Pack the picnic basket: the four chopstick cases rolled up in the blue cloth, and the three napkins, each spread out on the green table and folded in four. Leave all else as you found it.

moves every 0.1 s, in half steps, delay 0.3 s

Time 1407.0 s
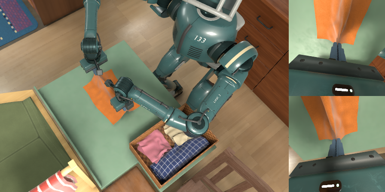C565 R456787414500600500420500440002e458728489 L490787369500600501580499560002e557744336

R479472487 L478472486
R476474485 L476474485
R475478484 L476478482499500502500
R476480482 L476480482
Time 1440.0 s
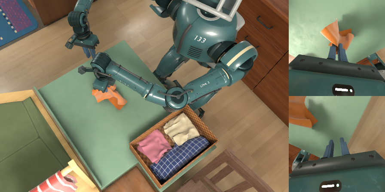C565 R450783432517596478410524536021e463731516 L470774385500600500539500592002e537737358

L493498492500532500500
L494500491500532500500
L494500491500530500500
L495500494499526502500
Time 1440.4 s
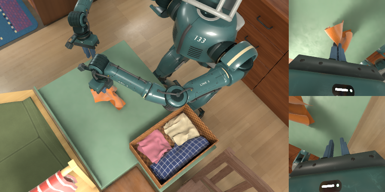C565 R450783432517596478410524536021e463731516 L468774384500600500561500580002e537735359

L495500496499518502500
L497500498500510500500
hold
hold
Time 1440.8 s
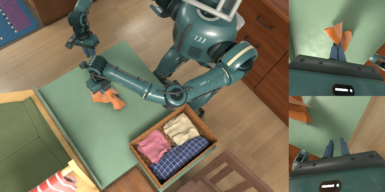C565 R450783432517596478410524536021e463731516 L467774382500600500577500564002e536735359

hold
hold
hold
hold
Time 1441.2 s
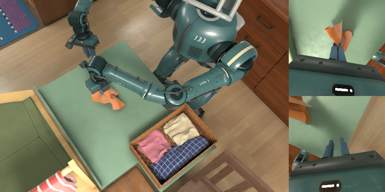C565 R450783432517596478410524536021e463731516 L466774382500600500580500561002e536735360

hold
L501504498
L501510496
L502518491500502500500
L502524487
L506530482
L507532480
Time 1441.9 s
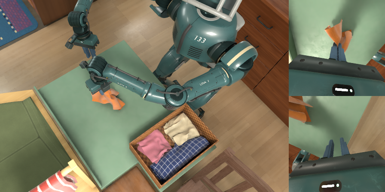C565 R450783432517596478410524536021e463731516 L467775382500600500579500561002e536735359

L507532478
L509532474
L509532474
L509530474
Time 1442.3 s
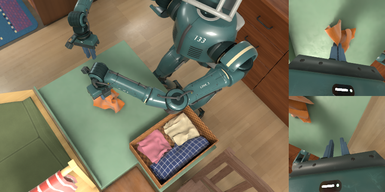C565 R450783432517596478410524536021e463731516 L468781378500600500580500560002e538739356

L509530474e514506481
L507528473e512508484
L508530476e513516485
L508532476
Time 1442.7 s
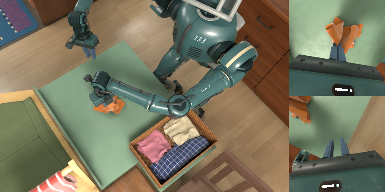C565 R450783432517596478410524536021e463731516 L469788372500600500580500560002e541743352

L505530479
L506524482
L505518486
L503512492
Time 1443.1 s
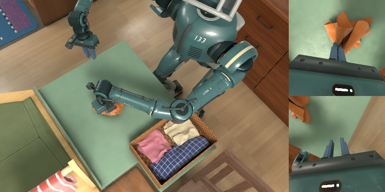C565 R450783432517596478410524536021e463731516 L471794367500600500580500560002e544746349

hold
hold
hold
L498498499500500500510
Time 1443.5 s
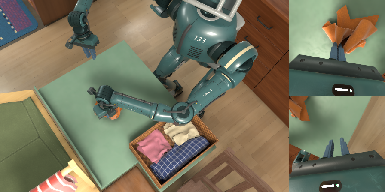C565 R450783432517596478410524536021e463731516 L472798364500600500580500560002e545748348

L498498499500500500512
L500496500
L500494500500500500504
hold
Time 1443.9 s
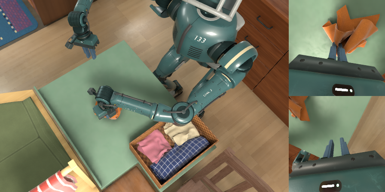C565 R450783432517596478410524536021e463731516 L472798364500600499580500560011e545748348

L501498498
hold
hold
hold
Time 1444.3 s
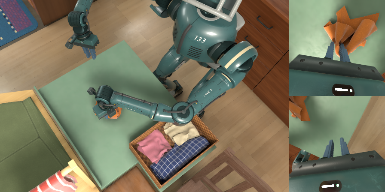C565 R450783432517596478410524536021e463731516 L472797364500600499580500560018e545747348

L500492500
L500484500
L501470498
L504458495501500498504
L511448488
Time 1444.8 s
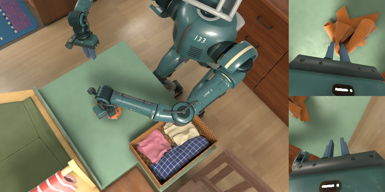C565 R450783432517596478410524536021e463731516 L472796364500600499580500560018e545747347

L520444483500502500503
L533452479500506500500
L542464474500510500500e536480462
L550476469500512500500
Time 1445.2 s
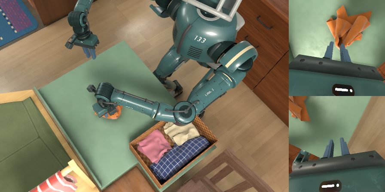C565 R450783432517596478410524536021e463731516 L473788363501600500580500560022e546743346

L554482467500514500500
L550490472501516498500
L543494475501514498503
L531498481501508498500
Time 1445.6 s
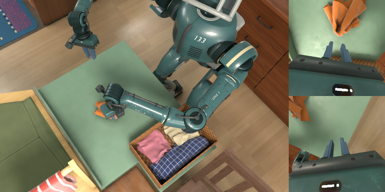C565 R450783432517596478410524536021e463731516 L484779356500600500584501554025e553739338

L518500489500504500500
L508500496500502500500
hold
hold
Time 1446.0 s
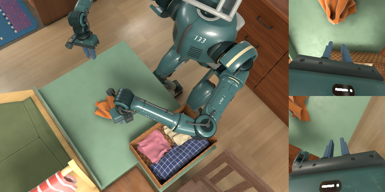C565 R450783432517596478410524536021e463731516 L492778352500600500589500546028e562740332

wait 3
R504500495502500501497
R508502489502500501495
R517506477503500502500
R522510467505502504500
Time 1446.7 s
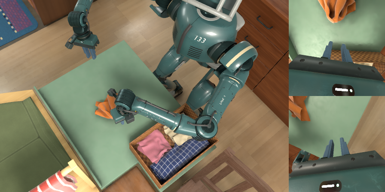C565 R450783432517596478410524536021e463731516 L493778351500600500589500546028e563740331

R529514457506502505492e488486456
R533516452508502503493
R532516449506502505500
R532520449508502506500
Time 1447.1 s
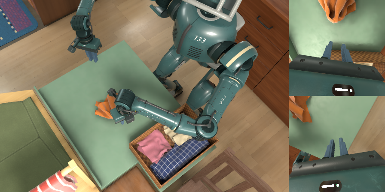C565 R453784427515597480410521537016e462730512 L492778351500600500589500546028e563740331

R533522452508502506500
R531522451508504506500
R530524452508504506500
R530526452508504506492
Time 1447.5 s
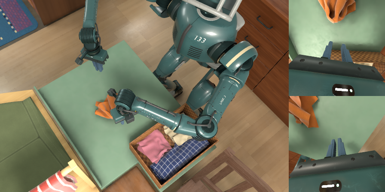C565 R461788417511598486409516539008e459728499 L492778351500600500589500546028e563740331

R530528452510504507500
R529528454510504507500
R525528459508504506500
R519524467506504505500
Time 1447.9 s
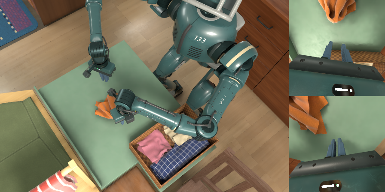C565 R467793407506599492410509543003e458728485 L492778351500600500589500546028e563740331

R513518475505502504500
R509510484
R504504495
R501502498
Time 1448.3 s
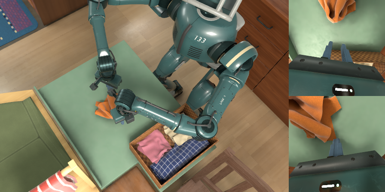C565 R473799398501600499411502546000e460730471 L492778351500600500589500546028e563740331

hold
R500500500502500501500
hold
hold
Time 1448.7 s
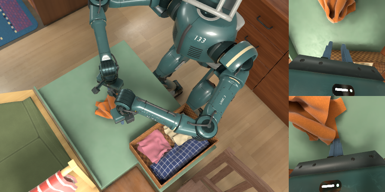C565 R474801396500600500411501546000e461730468 L492778351500600500589500546028e563740331

hold
R500504500
R500508500
R500510500
R500510500
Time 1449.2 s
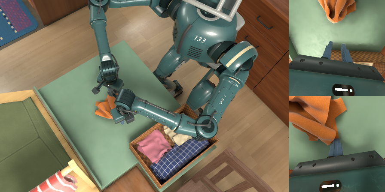C565 R474801396500600500411500546000e461730468 L492778351500600500589500546028e563740331

R500510500
R500510500
hold
R500508500
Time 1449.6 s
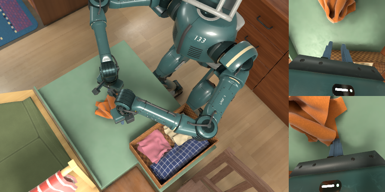C565 R474803396500600500411500546000e461731467 L492778351500600500589500546028e563740331

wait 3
R500506510
R499506522
R499504529
R500504530
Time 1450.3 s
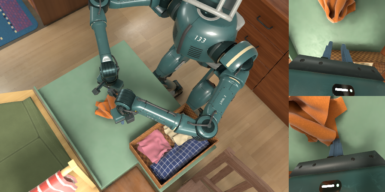C565 R474803396500600500411500546000e461731467 L493778351500600500589500546028e563740331

R502504528
R499504529
R499504529
R500504530
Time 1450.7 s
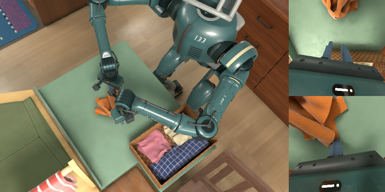C565 R474803401500600500411500546000e460731472 L493778351500600500589500546028e563740331

R500504530
R500504527
R500504527
R500504530
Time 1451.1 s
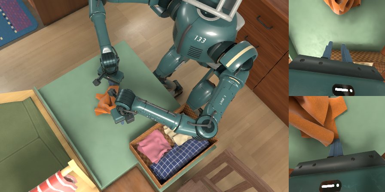C565 R474803407500600500411500546000e459730478 L493778351500600500589500546028e563740331

R499504532
R500504530
R499504529
R499504529
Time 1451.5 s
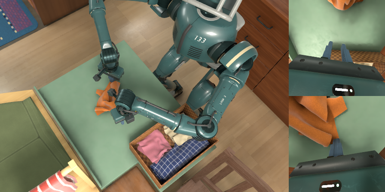C565 R474803412500600500411500546000e458730483 L493778351500600500589500546028e563740331

R502504528
R500504530
R500504530
R499504529
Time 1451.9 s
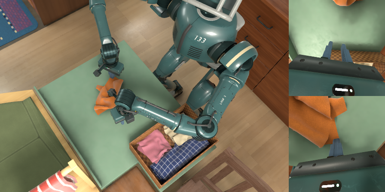C565 R474803418500600500411500546000e458730489 L493778351500600500589500546028e563740331

R502504528
R502504528
R500504530
R499504529
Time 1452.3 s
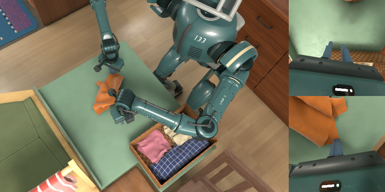C565 R474803424500600500411500546000e458730495 L493778351500600500589500546028e563740331

R500504530
R500504527
R500504517
hold
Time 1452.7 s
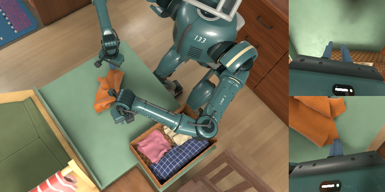C565 R474803429500600500411500546000e459731500 L493778351500600500589500546028e563740331

hold
R500504503 L497500500
R500500503500502500500 L495502504500504500500
R499496504 L490504507500508500500
R498486503500504500500 L478508516500516500500
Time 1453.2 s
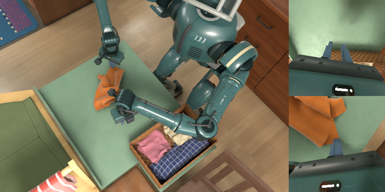C565 R473803432500600500411500546000e460731504 L493778351500600500589500546028e563740331

R497476500500506500500 L468510524500522500500
R496472502501510498500 L462514529500526500500
R494472501501514498510 L460516530500530500500
R491474498500520500507 L460516530499530502500
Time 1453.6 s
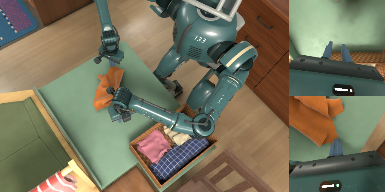C565 R473801433500600500412500548000e460731505 L489779354500600500593500538028e560740333

R491480496500526500508 L463516527499528502500
R491486496500530500500 L469514522500524500500
R489490495500532500503 L475512517500520500500
R489492492500532500500 L479510515500516500500
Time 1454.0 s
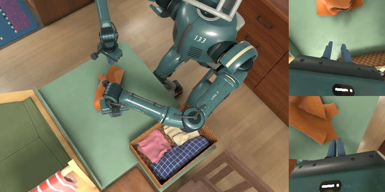C565 R472795433500600500419500559004e460728506 L480782360500600500599500517028e552741340

R489494492500532500500e500488490 L483510513500512500500
R489494492500532500500e500490490 L485508511500512503500
R489494492500532500503 L486506509500512503500
R488496493500532500500 L487506511500510500500
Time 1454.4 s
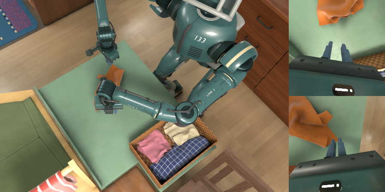C565 R470793431500600500435500576009e460728505 L475785364501600500600499503028e547742345

R488498493500532500500 L487508511500510500500
R490498493500532500500 L486508509500510500500
R489498492500532500503 L487508508500510500500
R489498492500532500500 L486506509500512500500
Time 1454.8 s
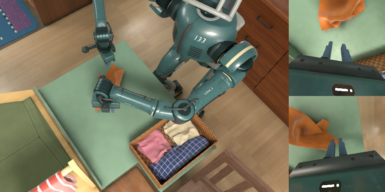C565 R467792430500600500456500590012e460726504 L472786366500600500600500494028e544742348

R489500492502532501500 L485508511500512500500
R490500490502532501500 L485508511499512502500
R490502490500532500503 L485508511499512502500
R490502490500532500500 L486506509500510500500
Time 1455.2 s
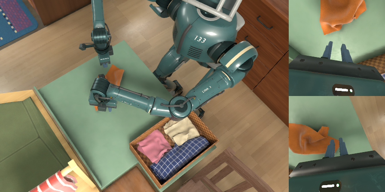C565 R465791428500600500479500598015e460726502 L469788368501600500599500486028e542742351

R491502488500532500500e499490487 L486506512500510500500
R492504487500532500500e499492484 L485508511500512500500
R492504487500532500503 L485508511500512500500
R492504487500532500500 L486508509500510500500
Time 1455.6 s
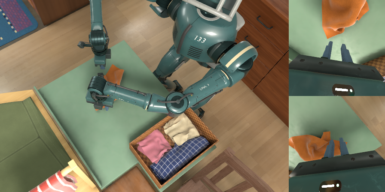C565 R463792426500600500503500600018e459726500 L466790370500600500597500478028e539742355

R492504487500532500500 L487506511500510500500
R493506485500532500500 L488506509500510500500
R493508485500532500503 L487506511499510502500
R493508485500530500500 L487506508499508502500
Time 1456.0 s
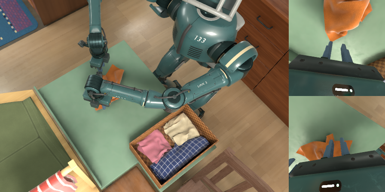C565 R461792423500600500528499596021e459725497 L462791372501600500595499470028e536743360

R494506488500524500500 L490506507500508500500
R496504492499516502500 L492504504
R498502496499510502500 L496502502500502500500
R500500497500506500500
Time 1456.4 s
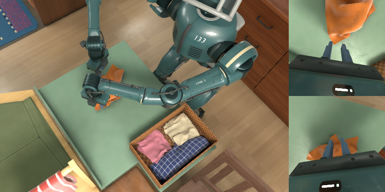C565 R459794419501600500549499587024e459726494 L460793374500600500593500463028e534743364

R498500499500502500503
R500500500
hold
hold
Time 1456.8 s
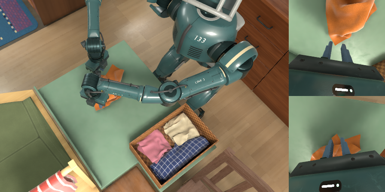C565 R459794419500600500555500584024e459726493 L459793375500600500592499461028e533743366

hold
R500504500 L499504502
R500508500 L500508503500502500503
R501516498 L501516506
R502520497500500500507 L501522508
